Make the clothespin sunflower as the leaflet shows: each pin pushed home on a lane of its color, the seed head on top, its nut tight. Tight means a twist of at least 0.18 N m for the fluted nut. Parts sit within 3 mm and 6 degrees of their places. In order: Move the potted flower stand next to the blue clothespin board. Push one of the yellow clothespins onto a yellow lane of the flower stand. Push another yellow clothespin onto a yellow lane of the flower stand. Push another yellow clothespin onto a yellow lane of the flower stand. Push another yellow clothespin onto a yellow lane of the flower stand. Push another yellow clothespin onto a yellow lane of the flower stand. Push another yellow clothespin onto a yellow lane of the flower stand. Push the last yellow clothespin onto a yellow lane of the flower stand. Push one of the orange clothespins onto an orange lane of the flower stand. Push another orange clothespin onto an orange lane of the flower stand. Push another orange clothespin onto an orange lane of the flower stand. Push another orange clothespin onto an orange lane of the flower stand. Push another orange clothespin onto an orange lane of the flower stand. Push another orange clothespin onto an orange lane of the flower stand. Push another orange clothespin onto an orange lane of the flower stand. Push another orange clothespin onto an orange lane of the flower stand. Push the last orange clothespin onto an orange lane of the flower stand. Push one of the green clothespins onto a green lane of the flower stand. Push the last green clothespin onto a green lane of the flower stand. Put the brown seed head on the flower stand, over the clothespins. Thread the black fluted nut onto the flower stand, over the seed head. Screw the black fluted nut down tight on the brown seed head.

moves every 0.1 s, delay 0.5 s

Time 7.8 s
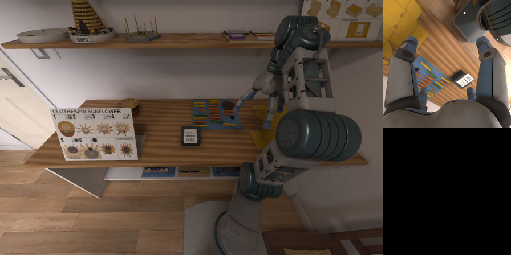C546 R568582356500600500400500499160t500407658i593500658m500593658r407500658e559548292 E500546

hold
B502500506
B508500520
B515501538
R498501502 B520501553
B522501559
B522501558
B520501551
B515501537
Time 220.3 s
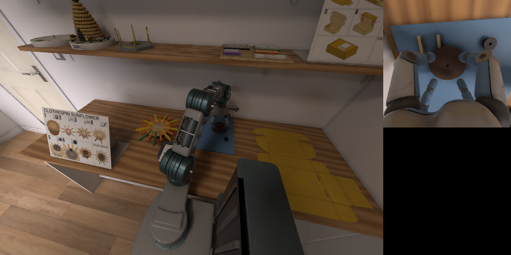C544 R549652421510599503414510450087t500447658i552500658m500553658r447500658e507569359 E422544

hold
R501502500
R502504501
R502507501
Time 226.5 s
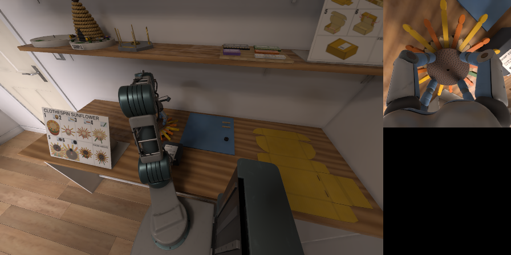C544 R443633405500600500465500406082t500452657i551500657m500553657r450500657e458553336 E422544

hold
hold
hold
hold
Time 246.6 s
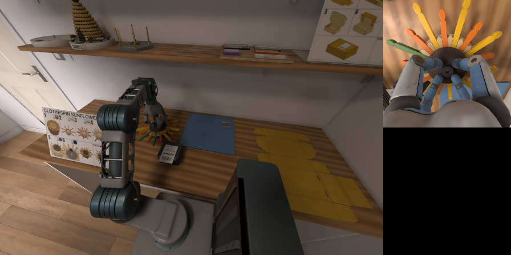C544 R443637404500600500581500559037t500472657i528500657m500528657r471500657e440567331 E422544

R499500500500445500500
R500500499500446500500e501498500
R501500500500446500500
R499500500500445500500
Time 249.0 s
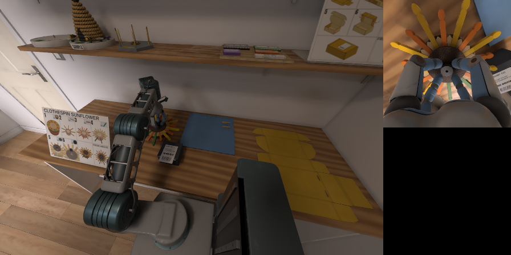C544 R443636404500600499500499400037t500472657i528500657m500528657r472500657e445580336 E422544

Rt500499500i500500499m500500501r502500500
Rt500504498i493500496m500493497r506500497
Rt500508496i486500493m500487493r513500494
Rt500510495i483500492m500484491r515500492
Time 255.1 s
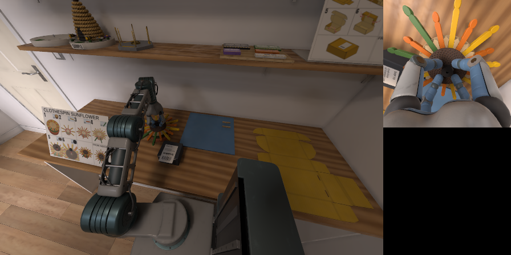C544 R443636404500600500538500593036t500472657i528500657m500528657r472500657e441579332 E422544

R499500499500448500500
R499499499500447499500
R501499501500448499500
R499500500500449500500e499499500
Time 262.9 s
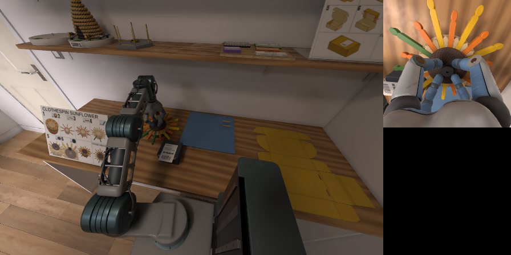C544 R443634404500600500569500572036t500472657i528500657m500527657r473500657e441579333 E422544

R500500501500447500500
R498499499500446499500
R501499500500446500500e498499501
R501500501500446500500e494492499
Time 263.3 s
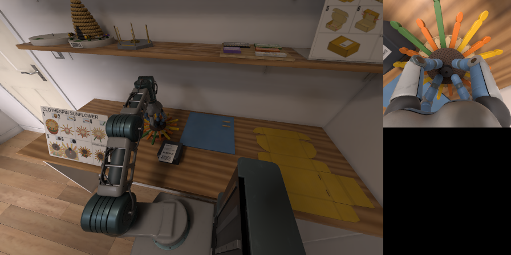C544 R443635404500600501496499600036t500472657i528500657m500528657r472500657e441579332 E422544

R499500500500446500500
R499499500500446500500
R501499500500446500500
R500500499500446500500
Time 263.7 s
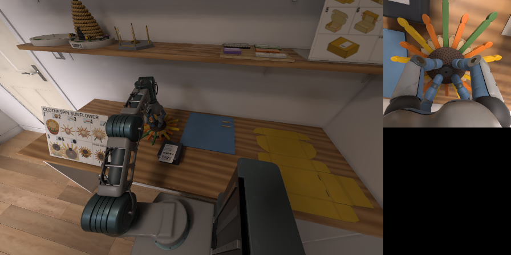C544 R443636404500600500425500566036t500472657i528500657m500528657r472500657e441579332 E422544

R500500500500447500500
R500501500500451500500
R500501500500469501500
R500500500500489501500
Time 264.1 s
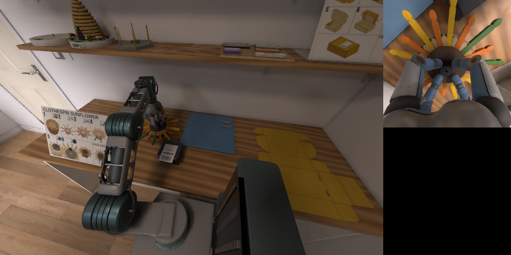C544 R443635404500600500400500491036t500472657i528500657m500528657r472500657e441577332 E422544

hold
hold
Rt500504500i495500500m500496500r504500500
hold
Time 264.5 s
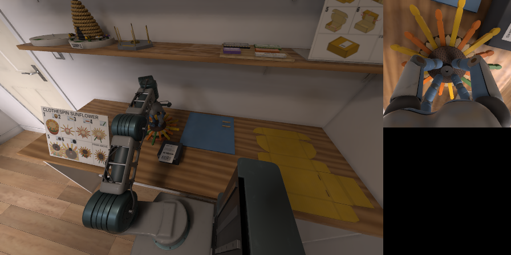C544 R443636404501600500441500419036t500472657i528500657m500528657r472500657e444579335 E422544

Rt500504500i495500500r504500500
Rt500504500i495500500m500496500r504500500
Rt500504500i499500500m500496500r504500500
Rt500499500m500496500r504500500
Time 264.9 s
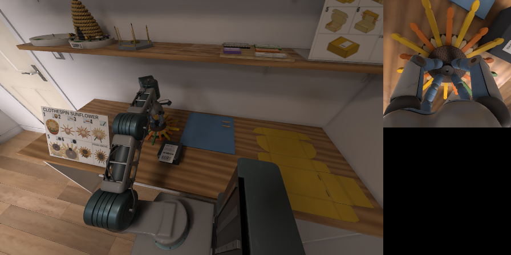C544 R443635404500600500444500417036t500472657i528500657m500528657r472500657e445579335 E422544

Ri501500499m500496500r504500500
Rm500501500r505500500
Rt500506498i492500497m500494497r506500497
Rt500510496i485500494m500488494r511500494
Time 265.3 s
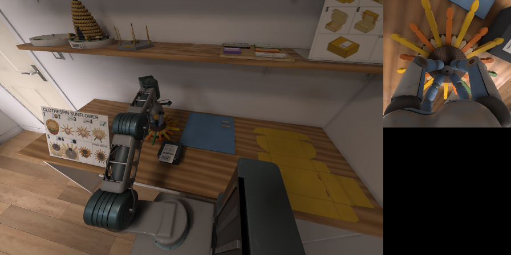C544 R443635404500600500444500417028t500476657i523500658m500524657r476500657e444579335 E422544

R501500499500504500500t500510496i485500494m500487494r512500493
R500500499500523500500t500508497
R500500500500544500500
R500499500500554500500t500509496i485500493m500487493r513500493
R500499499500556499500t500510496i483500493m500485493r515500493
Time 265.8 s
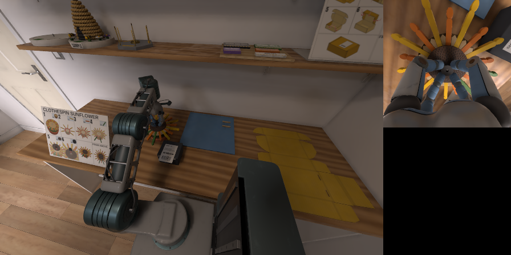C544 R443635404500600500444500417024t500477657i523500657m500521657r480500657e444579335 E422544

R500500499500556499500t500512495i482500491m500483491r517500491
R500499499500556500500
R499499499500556500500t500511495
R499500499500556500500
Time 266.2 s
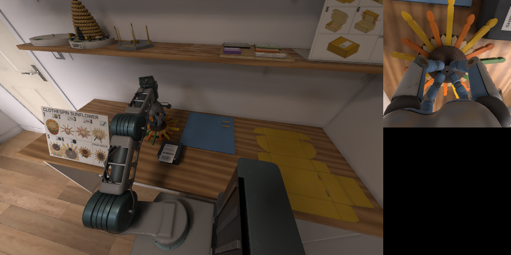C544 R443636404499600500414499449023t500478657i522500657m500520657r480500657e443579334 E422544

R499500498500556500500
R499500498500556500500
R499500499500556500500
R499499499499556500500e503496498
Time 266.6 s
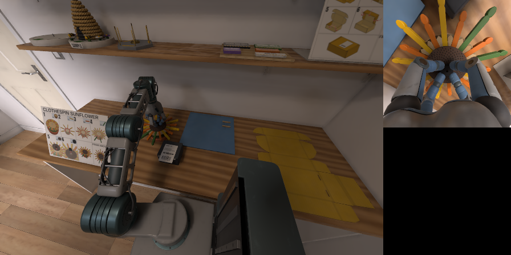C544 R443636404500600500404500529022t500479657i521500657m500520657r480500657e440579332 E422544

R499499499499556500500m499483491
R498499498500557500500m499484492
R498500499500556500500m499483492e503497496
R498499499500555500500m498483492
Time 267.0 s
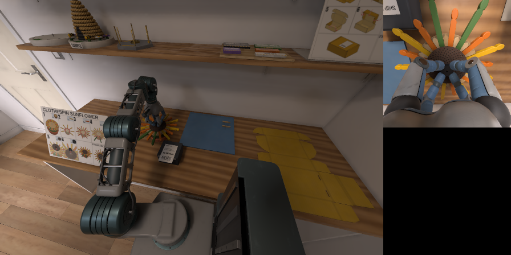C544 R444636404500600501467499594022t500479657i521500657m500520657r480500657e436580333 E422544

R498499499500557500500i482501491m498483491
R498500500500557500500i482501491m498483491r516501492e501502498
R498500500501556500500i482501491m498483491r516501492e506495497
R498499500501556500500i482501491m498483492r516501492
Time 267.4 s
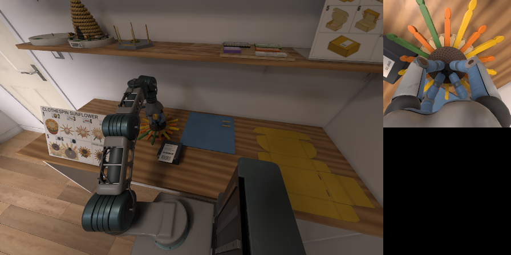C544 R444635404500600500538500592022t500479657i521500657m500520657r480500657e437578333 E422544

R498499501500556500500i482501491m498483492r516501492
R498499501500555500500i482501491m498483492r516501492
R499500501500555500500i482501491m498483491r516501492
R499500501501556500500i482501491m498483491r516501492e496502502
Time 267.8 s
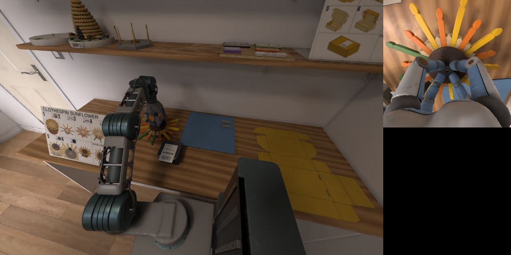C544 R444635404500600500594500534022t500479657i522500657m500520657r480500657e438577333 E422544

R499500501501556500500i482501491m498483491r516501492
R499499501500552500500i482501491m497483491r516501492
R499500501500533500500i482501491m497483491r516501492
Ri481501491m497483491r516501492
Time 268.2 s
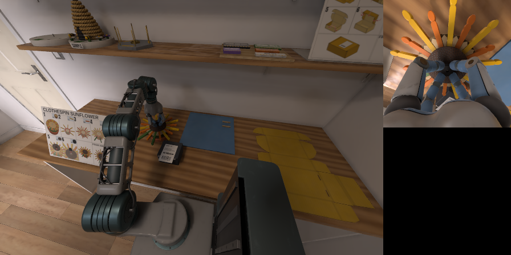C544 R443636404500600499588500453022t500479657i521500657m500520657r480500657e437579333 E422544

Ri482501491m497483491r516501492
Ri481501491m497483491r516501492
Rt500508497i486501494m498487494r512501495
R500499501500499500500t500503499i495500498m499496498r504500498
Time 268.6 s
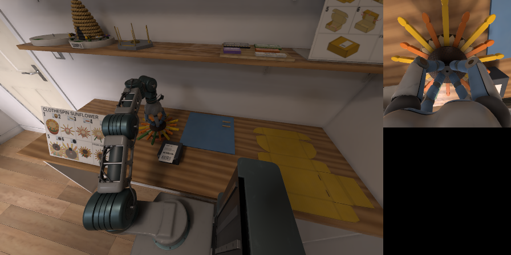C544 R443636403499600500531500405022t500479657i522500657m500520657r480500657e435580335 E422544

R500499501500497500500t500499500i501500500m500501500r499500500
R500500501500494500500t500497500i503500500m500503500r497500500
R500500500500488500500t500495500i504500500m500504500r496500500
R500500500500473500500
R500500500500459500500t500498500
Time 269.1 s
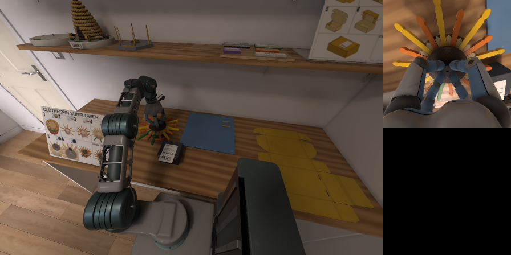C544 R443636404500600500526500404022t500479657i522500657m500520657r480500657e434580336 E422544

R500500500500452500500t500499500i502500500m500503500r497500500
R500499500500451500500r497500500
R501499500500452501500
R501499500500455501500t500499500r498500500
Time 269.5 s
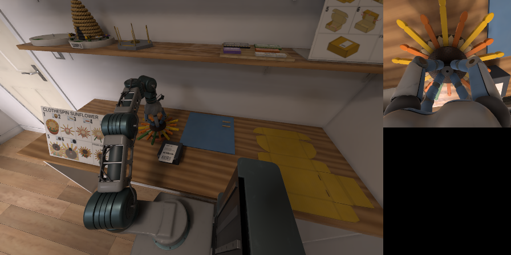C544 R443636404500600500536500407029t500476657i525500657m500523657r477500657e435579335 E422544

R500500500500472500500m500501500
hold
hold
hold
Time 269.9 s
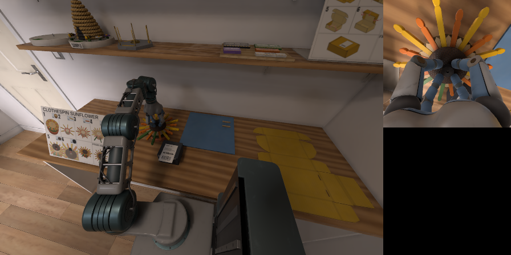C544 R443636404501600500586499449034t500473657i527500657m500526657r474500657e436578333 E422544

R501499500500500500500t500504500i495500500m500496500r504500500
hold
R500500500i495500500m500496500r504500500
Rt500504500i495500500m500496500r504500500
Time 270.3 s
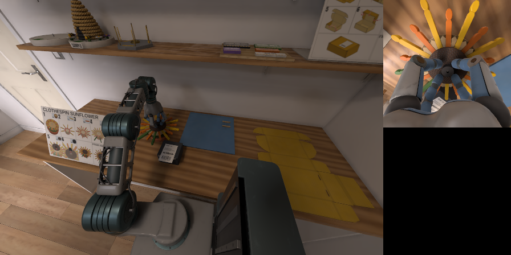C544 R443636404501600500600499490036t500472657i528500657m500527657r472500657e438577332 E422544

Rt500504500i499500500m500496500r504500500
Rt500504500m500501500r505500500
Rt500503498i492500496m500493497r506500497
Rt500509495i480500491m500482492r516500492
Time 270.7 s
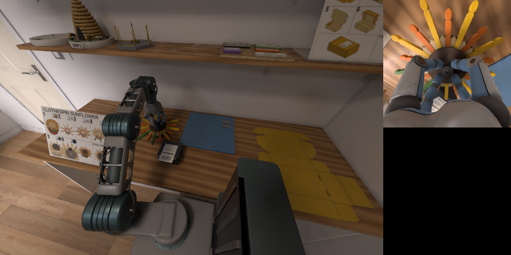C544 R443636404500600500600500490030t500475657i524500658m500525657r475500657e438577332 E422544

R500500500500502500500t500512493i476500487m500477488r520500488
R500500500500512500500i478500488m500479489r520500489
R500500500500522500500i478500489
R500499500500526500500t500512494i477500488m500478488r520500489
R500499500500527500500t500514493i474500486m500476486r523500487
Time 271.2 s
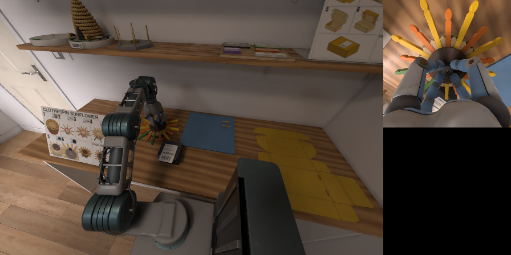C544 R443635404500600500599499490027t500478657i524500658m500524658r478500658e438577332 E422544

R500500500500528500500t500515492i472500483m500473484r526500485
R500500500501528500500t500516492i470500483m500472484r527500484
R500500500500527500500
R500500499500527500500
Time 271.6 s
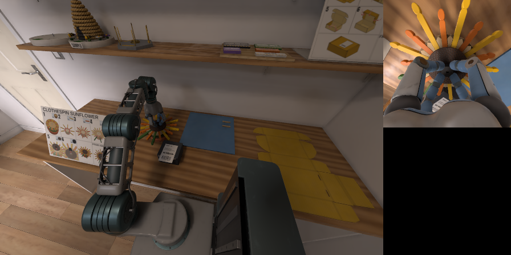C544 R443636404500600500596500473024t500479656i522500657m500522657r479500657e437578333 E422544

R500500499500527500500
R499500499500527500500
R499500500500527500500
R499500500500527500500
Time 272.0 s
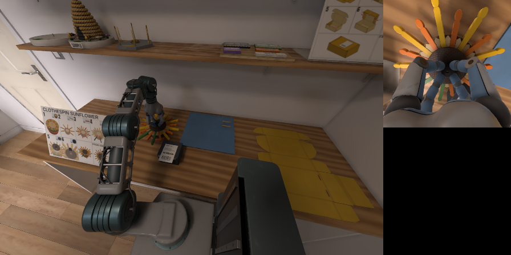C544 R443636404500600500577500437023t500479656i521500657m500522657r479500657e436580334 E422544

R499500500499528500500
R499500500499528500500
R499500500500527500500
R499500500500525500500
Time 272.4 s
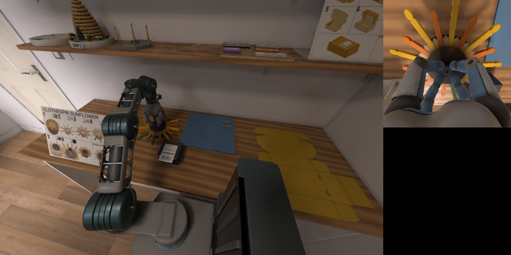C544 R443636404500600500545500411022t500479656i521500657m500521656r479500656e434580335 E422544

R499500500500516500500
hold
hold
Rt500512494i478500488m500480489r520500489
